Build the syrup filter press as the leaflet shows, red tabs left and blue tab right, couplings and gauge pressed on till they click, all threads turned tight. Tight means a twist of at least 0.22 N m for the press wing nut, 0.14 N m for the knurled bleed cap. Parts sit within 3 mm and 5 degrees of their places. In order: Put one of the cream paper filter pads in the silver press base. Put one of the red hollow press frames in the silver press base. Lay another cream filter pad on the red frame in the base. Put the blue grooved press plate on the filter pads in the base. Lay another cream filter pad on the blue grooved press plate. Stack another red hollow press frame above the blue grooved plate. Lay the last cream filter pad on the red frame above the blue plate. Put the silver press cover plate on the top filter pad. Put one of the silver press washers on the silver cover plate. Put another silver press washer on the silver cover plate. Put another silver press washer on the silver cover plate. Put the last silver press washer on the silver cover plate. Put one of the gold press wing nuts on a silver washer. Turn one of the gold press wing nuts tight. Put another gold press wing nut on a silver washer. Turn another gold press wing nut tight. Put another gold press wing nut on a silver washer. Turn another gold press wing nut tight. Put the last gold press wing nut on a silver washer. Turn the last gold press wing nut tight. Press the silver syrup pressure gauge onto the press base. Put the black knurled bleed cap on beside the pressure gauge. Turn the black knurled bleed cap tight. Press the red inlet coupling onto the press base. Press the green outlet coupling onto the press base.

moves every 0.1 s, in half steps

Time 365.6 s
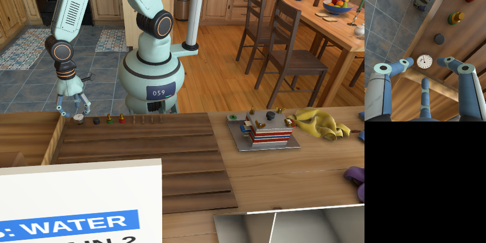C539 R403653452500600500519500402056t500464647i531518646m469518647e442518482

R502528504
R500534503
R502532501
R500526500
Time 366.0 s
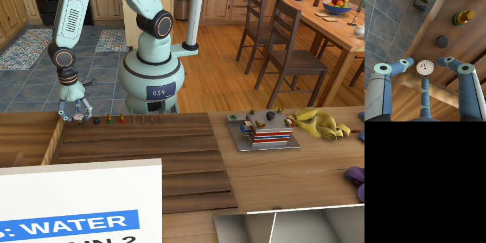C539 R404660453500600500519500402056t500464647i531518646m469518647e439522479

R500520500
R500512500
hold
hold
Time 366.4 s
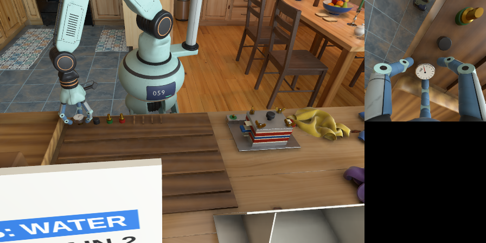C539 R404662453500600500519500402056t500464647i531518646m469518647e438524478

hold
Rt500506500i496498500m504498500
hold
Rt500506500i496498500m504498500
Rt500506500i496497500m504498500
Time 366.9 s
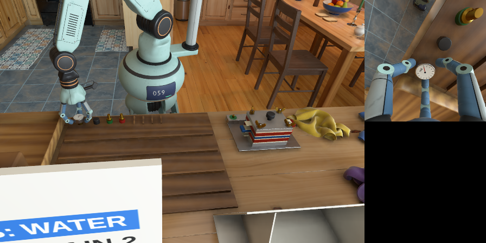C539 R404662453500600500519500402047t500470647i528516646m473516647e438524478

Rt500506500i496497500m504498500
Rt500506500i496498500m504498500
Rt500501500i496498500m504497500
Ri496498500m500499500
Rt500506498i496497498m505497498
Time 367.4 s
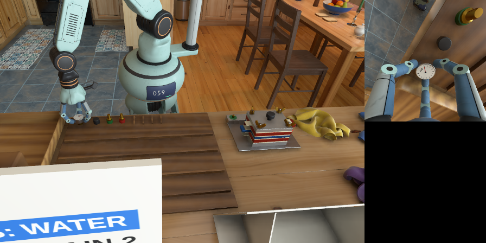C539 R404662453500600500519500402038t500474647i523513647m475514647e438524478

Rt500513495i488493495m513492494
Rt500515494i485491493m517490492
Rm516490493
R500488500
R500468500
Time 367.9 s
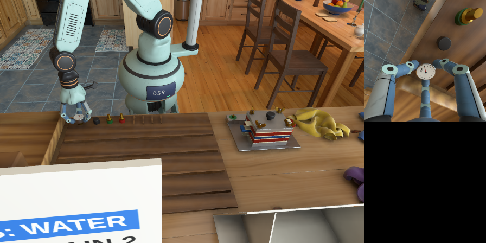C539 R404662453500600500519500402036t500476646i523513646m477514646e439523478

R514450500
R539442504
R570446506t500515494i483490492m517489492
R600458508t500516493i481489490m519488490
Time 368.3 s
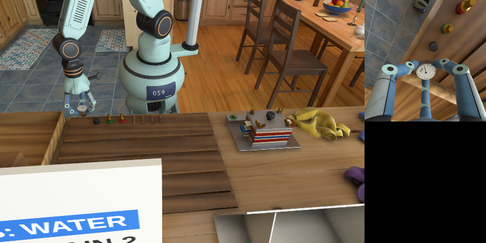C539 R412650453500600500519500402036t500476646i523513646m477514646e448515484

R619470509t500518492i479488489m521487489
R626478509
R623482510
R626484509
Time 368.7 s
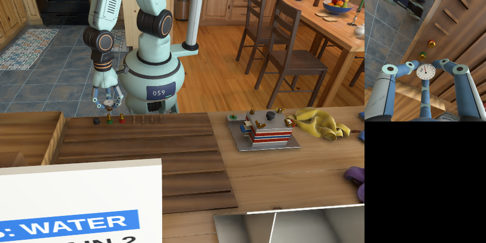C539 R438645455499600500519500402035t500476646i522513646m477514646e465507491

R626484509
R626484509
R626484509
R628484510
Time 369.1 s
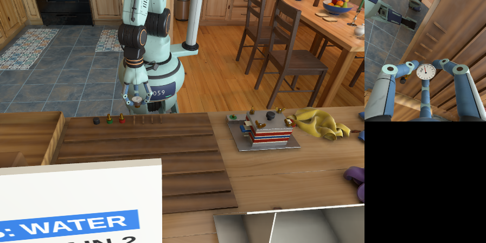C539 R465641457499600500519500402035t500476646i522513646m477514646e477503499

R626484509
R626484509
R627484508
R626484509
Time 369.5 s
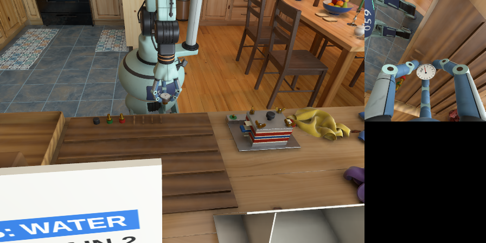C539 R493638459499600499519500402035t500476646i522513646m477514646e484502505

R628484510
R626484509502500497500
R627486508
R627486508
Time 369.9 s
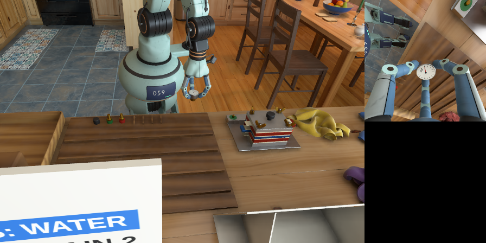C539 R520634461499600500519500402035t500476646i522513646m477514646e490503504

R629484509
R629484509
R625486508
R627488508
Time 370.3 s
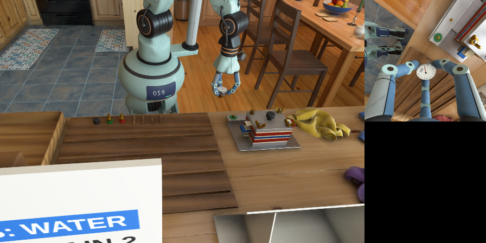C539 R548631463499600500519500402035t500476646i522513646m477514646e501506502

R627490508
R629494509
R629498509
R626500509
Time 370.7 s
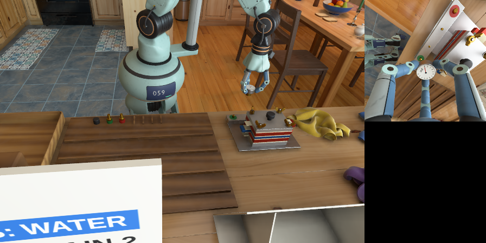C539 R575629465499600500519500402035t500476646i522513646m477514646e516513499

R612510509
R590526505
R561542504
R529556501
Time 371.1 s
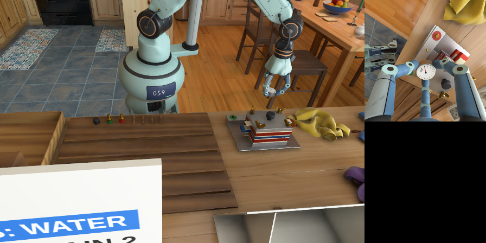C539 R595634467499600500519500402035t500476646i522513646m477514646e529523497

R508564499
R501566498
R500560500
R500548500
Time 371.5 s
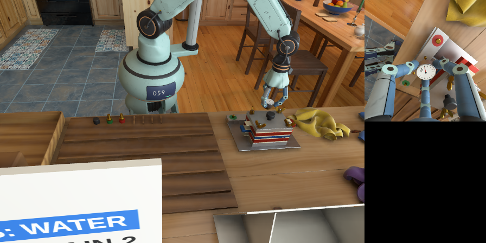C539 R596648467500600500519500402035t500476646i522513646m477514646e535529494

R498532499
R498514499i480487489m521487490
hold
hold
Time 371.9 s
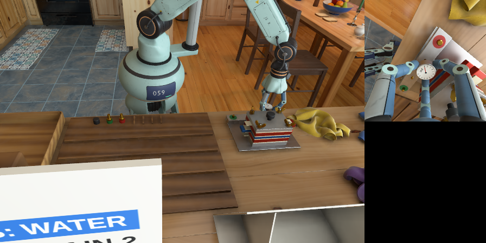C539 R596652467500600500519500402035t500476646i522513646m477514646e536531493

R499506502
R499512502
R499514502
R500512500
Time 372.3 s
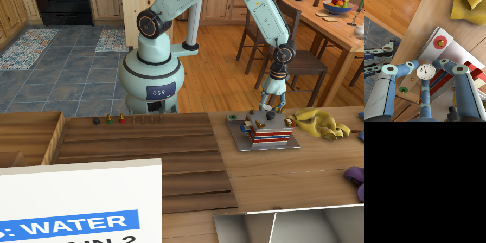C539 R596654467500600500519500402035t500476646i522513646m477514646e537532493

R500506500
hold
R500500500
hold
Rt500521490i475485485m525485486
R500504500t500531482i464479473m536478474
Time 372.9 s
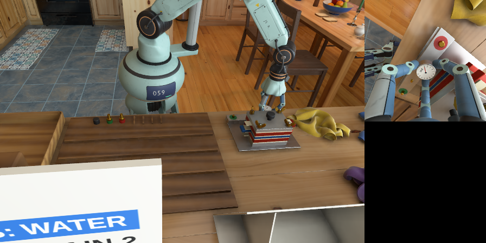C539 R596655467500600500519500402035t500476646i522513646m477514646e538533493

R500510500t500533480i462478470m538477471
R500516500i462478470m538477471
R500518500
R498522499
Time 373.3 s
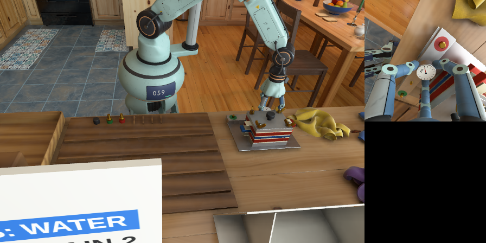C539 R596657467501600500519500402034t500477646i522513645m477514645e538534492

R498528499
R500528500
hold
hold
R500514500
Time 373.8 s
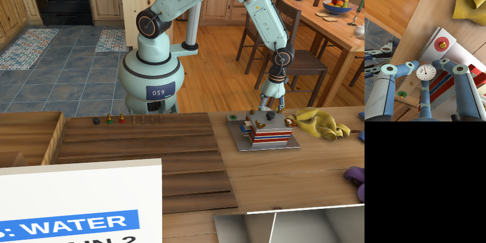C539 R596658467501600500519500402034t500477645i522513645m478513645e539534492

R500504500
R500498500
R500494500
R500492500
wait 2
R500494500t500518492i478488489m522487489
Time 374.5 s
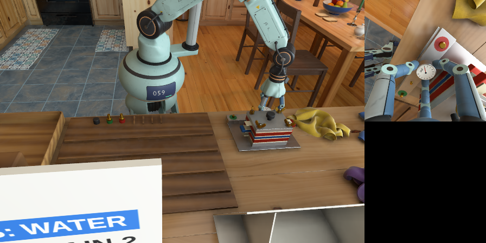C539 R596657467500600500519500402034t500477646i522513645m477513645e538534492

Rt500501500i499500500m501500500
Rt500498500i502501500m499501500
Rt500496500i503502500m497502500
Rt500493500i505503500m495503500
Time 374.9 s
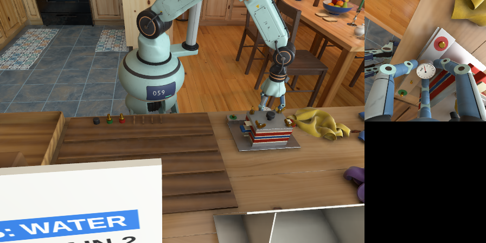C539 R596656467500600500519500402041t500473646i525514646m474515646e538534493

Rt500492500i505503500m494503500
Rt500495500m497501500
Ri502501500
R500488500
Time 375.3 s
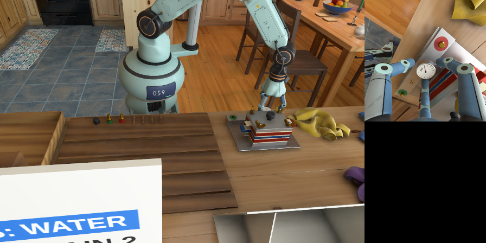C539 R596656467500600500519500402052t500466646i529517646m470517646e538534493

R500464500
R499436502
R497412500
R481412499500496500500
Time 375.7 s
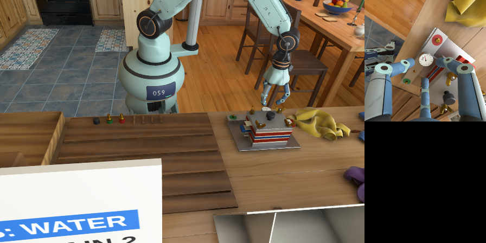C539 R595641467501600500519500402052t500467646i529517646m470517646e533527495

R456432496502492501500
R426462494500488503500
R400486492499484502500
R384498491500482500500
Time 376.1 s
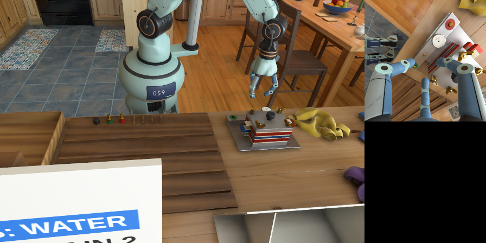C539 R577634466501600500529499404052t500467646i529517646m470517646e520516498

R379502490502482501500
R381504491500482503500
R380508493499482502500
R381512491499482502500
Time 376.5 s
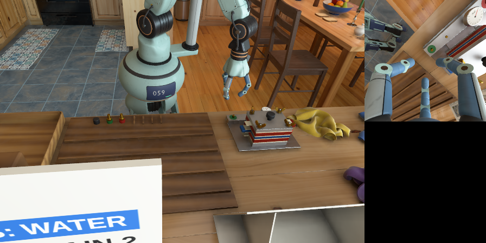C539 R551635464501600500542499409052t500467646i529517646m470517646e506509499

R378514491500480503500
R379516490502480501500
R382516489500482500500
R381516491499482502500
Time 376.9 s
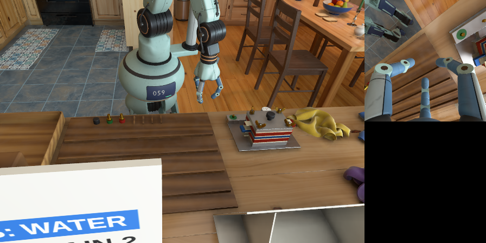C539 R524638462501600500555500417052t500467646i529517646m470517646e495505501

R381514491499480502500
R382514489499482502500
R382516489498482503500
R379516490499480504500
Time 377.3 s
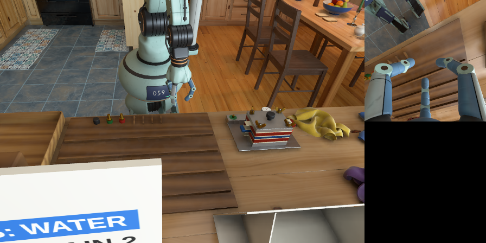C539 R498642460501600500567499426052t500467646i529517646m470517646e487503501

R379516490500480503500
R378516489499482502500
R379516487499482502500
R381516488499482504500
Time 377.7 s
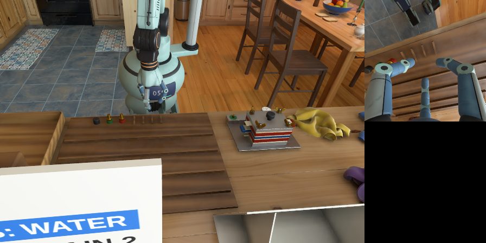C539 R472645458502600500577499436052t500467646i529517646m470517646e479504497

R378518489499482504500
R381518488500482503500
R378516489500480503500
R379516490498480503500
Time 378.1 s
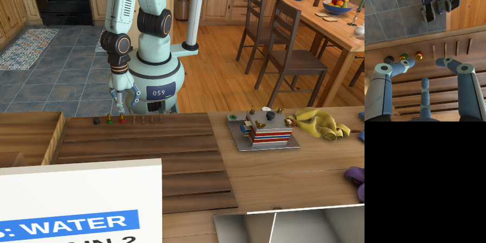C539 R446648456501600500585499448052t500467646i529517646m470517646e468507490

R378518489498482503500
R388520488500484503500
R401522491500484503500
R426526494500488503500
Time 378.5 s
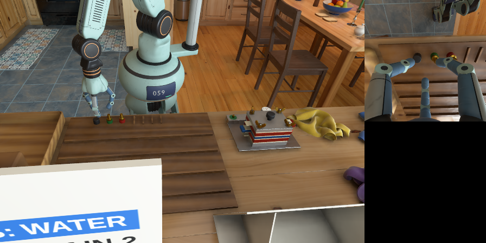C539 R423653455501600500591499459052t500467646i529517646m470517646e454513484

R459532495500494503500
R483528496
hold
hold
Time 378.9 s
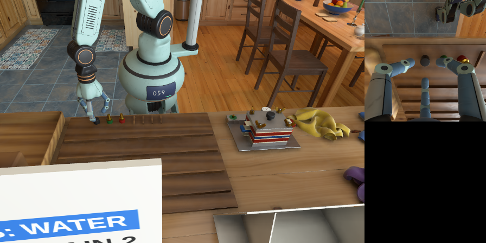C539 R420657454500600500592500460052t500467646i529517646m470517646e449517480

hold
hold
R499520502
R498538503
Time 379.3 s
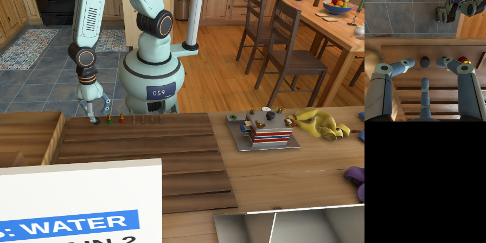C539 R420660454500600500592500460052t500467646i529517646m470517646e449518479

R498542503
R499532502
R500518500
hold
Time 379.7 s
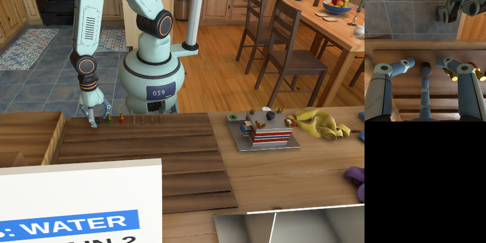C539 R419666455500600500592500460052t500467646i529517646m470517646e445522475

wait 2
Rt500504500i497498500m504498500
hold
Rt500504500m504498500
Rt500504500i497498500m504498500
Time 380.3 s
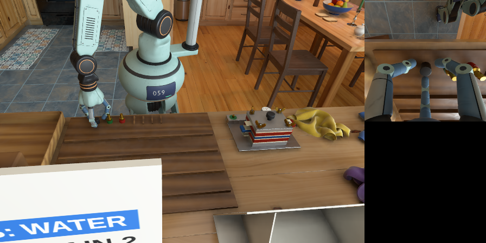C539 R419666455500600500592500460044t500470646i527515646m474515646e445522475

Rt500504500i497498500m504498500
Rt500504500m504498500
Rt500504500i497498500m504498500
Rt500504500i497499500m504498500
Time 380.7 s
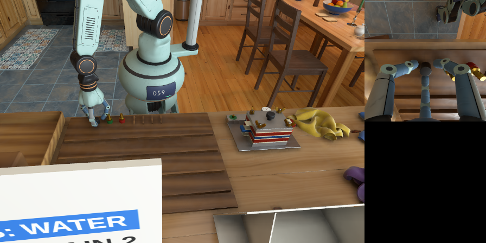C539 R419666455500600500592500460035t500475646i524513646m478513646e445522475

Rt500504500i497499500m504498500
Rt500504500i497499500m504498500
Rt500504500i497498500m504498500
Rt500504500m504497500
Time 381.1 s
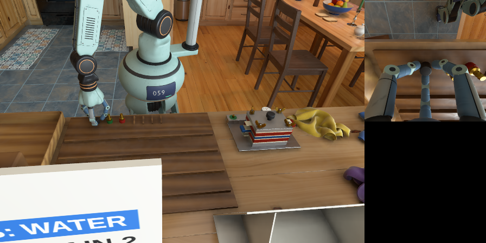C539 R419666455500600500592500460026t500480646i520512646m483510646e445522475

Rt500504500i497498500m504497500
Rt500502500m502499500
Rt500501500i500500501
Rt500505497i494497497m507495496
Rt500510495i488493494m513492492
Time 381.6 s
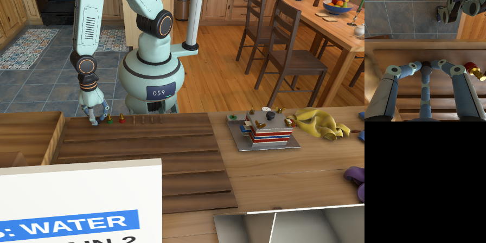C539 R419666455500600500592500460022t500482647i519511647m485509647e445522475

Rt500513494i484491491m517490490
R500488500t500510496i487493494m514492493
R502468501t500508497i490494496m510494495
R507446500500498500500
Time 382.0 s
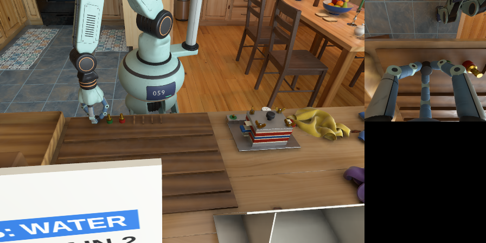C539 R419662455500600500592500460020t500483646i518510646m486509646e447520477

R519432501500496500500
R545438503500490500500t500509496i489494494m511493494
R583456505501482498500t500510495i487493493m513492493
R610474505501476498500t500511494i485492492m514491492
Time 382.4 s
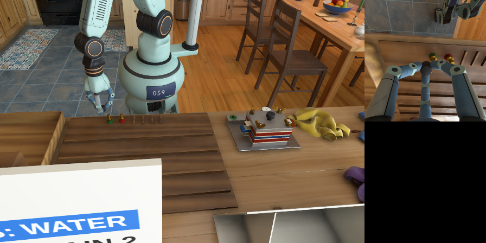C539 R430650455500600500595500467020t500483646i518510646m486509646e458511486

R620482507500474500500t500512494m515491491
R623486510500474500500
R622486509501474498500
R621484506500474497500
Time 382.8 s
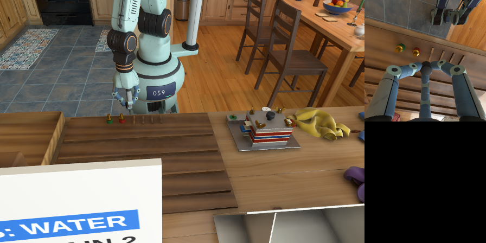C539 R456646457499600500599501487020t500484646i518510646m486508646e472506493

R623484507500474497500
R622484509502474497500
R622484509502474497500
R623484507500474497500
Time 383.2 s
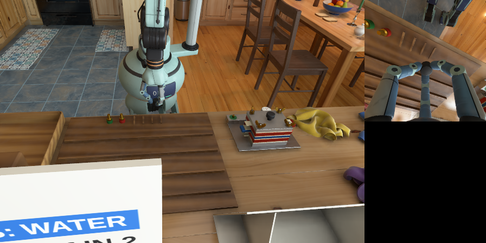C539 R483643459499600500600501506020t500484646i518510646m486508646e482503499

R623486507500474497500
R626484506501474496500
R627484508502472497500
R627484508501472498500
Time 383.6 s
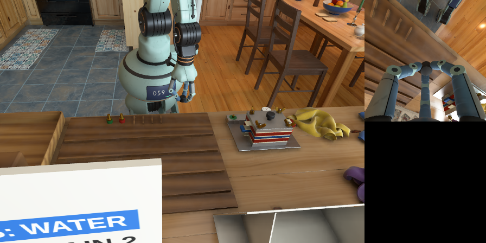C539 R509639460499600500597501526020t500484646i518510646m486508646e489503502

R627486508500474497500
R623486507501474496500
R625486508502474497500
R625486508502474497500
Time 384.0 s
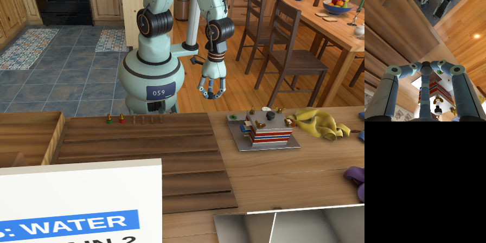C539 R536636462499600499590501544020t500484646i518510646m486508646e498505501

R627486508501472498500
R626488506501472498500
R623492507501474498500
R613504507502478497500
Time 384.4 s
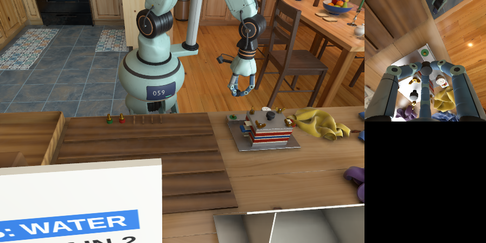C539 R563633464499600500579501561020t500484646i518510646m486508646e511511498

R591524506500482497500
R558544502500488497500
R524558500501494498500
R507562500
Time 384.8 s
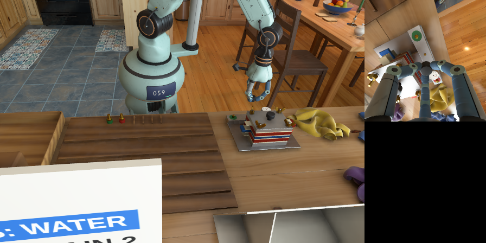C539 R577641465499600500573500569020t500484646i518510646m486508646e522519495

R501562498
R500556500
R500548500t500509496i488492494m513493494
R498532499t500508497i489493495m511494495
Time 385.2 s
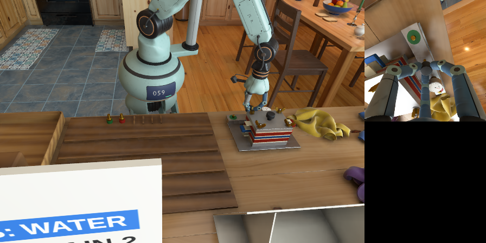C539 R577654465499600501572500569020t500484646i518510646m486508646e528525491

R498512499498500499500i490494495m510495495
hold
hold
hold
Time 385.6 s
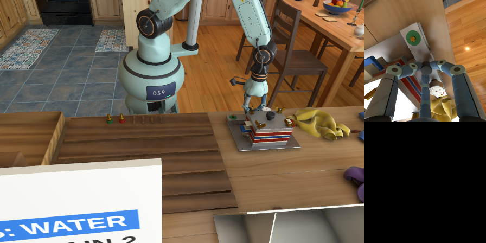C539 R577655465500600500572500569020t500483646i518510646m486509646e528525491

R501508498
R501514496
R501514496
R500512497
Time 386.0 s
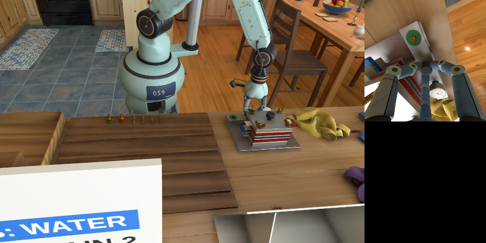C539 R577658464500600500572500569020t500483646i518510646m486509646e530527490

hold
R500502500
hold
hold
R500504500
